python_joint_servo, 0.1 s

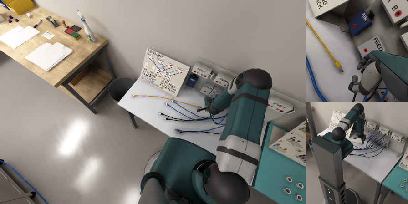R joints -6 71 105 -35 -19, 568 60 913, 7 -19 -98, 93 36 0, 12, tips 17 27 107, 17 66 108, 6 43 74. Torso joints 915. Base. Camera -6 204 1846, 38 22 -90, 50 -86 0
arm.servo_j([-0.110, 1.245, 1.829, -0.606, -0.328])
arm.gripper.move(0.012)
arm.move_thumb(0.017, 0.027, 0.107)
arm.move_index(0.017, 0.066, 0.108)
arm.move_middle(0.006, 0.043, 0.074)
torso.move(0.915)
base.move(0.000, 0.000, 0.000)

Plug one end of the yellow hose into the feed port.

arm.servo_j([-0.106, 1.253, 1.826, -0.614, -0.332])
arm.move_thumb(0.017, 0.027, 0.106)
arm.move_middle(0.006, 0.043, 0.075)
